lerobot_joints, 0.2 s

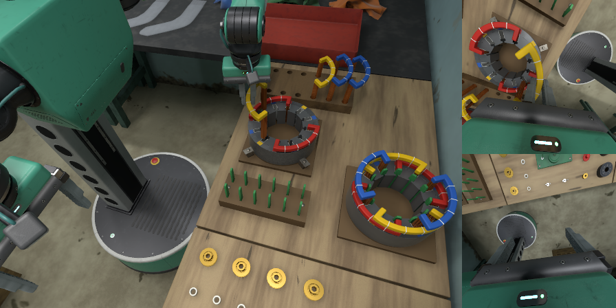R joints 10 123 5 127 -54 82 -147, 372 -397 361, 0 0 -100, 0 -100 0, 110. L joints 95 35 -94 116 -87 88 7, 490 99 186, -1 0 -100, -96 -28 1, 13. Torso joints 585. Base. Camera 679 -437 729, -26 53 -81, 94 32 -9
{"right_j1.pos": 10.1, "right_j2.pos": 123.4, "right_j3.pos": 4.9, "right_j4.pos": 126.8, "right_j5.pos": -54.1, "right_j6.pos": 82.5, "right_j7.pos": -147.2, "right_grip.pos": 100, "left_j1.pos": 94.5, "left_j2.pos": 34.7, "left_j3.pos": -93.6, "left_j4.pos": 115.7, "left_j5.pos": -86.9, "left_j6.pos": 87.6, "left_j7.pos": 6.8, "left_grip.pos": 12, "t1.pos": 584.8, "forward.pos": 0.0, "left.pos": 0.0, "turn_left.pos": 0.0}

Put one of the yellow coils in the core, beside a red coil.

{"right_j1.pos": 10.1, "right_j2.pos": 123.4, "right_j3.pos": 4.8, "right_j4.pos": 126.9, "right_j5.pos": -54.1, "right_j6.pos": 82.5, "right_j7.pos": -147.2, "right_grip.pos": 100, "left_j1.pos": 93.9, "left_j2.pos": 34.6, "left_j3.pos": -94.0, "left_j4.pos": 115.6, "left_j5.pos": -87.9, "left_j6.pos": 87.0, "left_j7.pos": 7.2, "left_grip.pos": 0, "t1.pos": 584.9, "forward.pos": 0.0, "left.pos": 0.0, "turn_left.pos": 0.0}
